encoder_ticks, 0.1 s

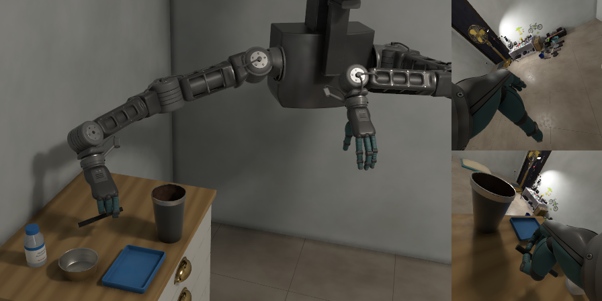R joints 38 75 -25 43 107 -71 -59, 479 -744 68, 2 7 -100, 96 26 4, 1, tips 18 34 106, 19 56 108, 7 44 65, -10 41 58. L joints 94 17 -86 112 59 -96 93, 456 -55 182, 0 0 -100, -100 0 0, 96, tips 15 12 123, 21 -106 124, 4 -106 125, -13 -107 122. Torso joints 175. Camera 1709 -709 871, -87 19 -45, 20 98 3
2475,2897,1759,2539,3270,1245,1375,1,18,34,106,19,56,108,7,44,65,-10,41,58,3119,2237,1071,3327,2715,951,3104,96,15,12,123,21,-106,124,4,-106,125,-13,-107,122,175

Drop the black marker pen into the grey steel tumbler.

2485,2918,1783,2545,3296,1222,1469,0,18,38,104,19,53,106,7,44,65,-10,41,58,3118,2237,1071,3327,2715,951,3104,96,15,12,123,21,-106,124,4,-106,125,-13,-107,122,175
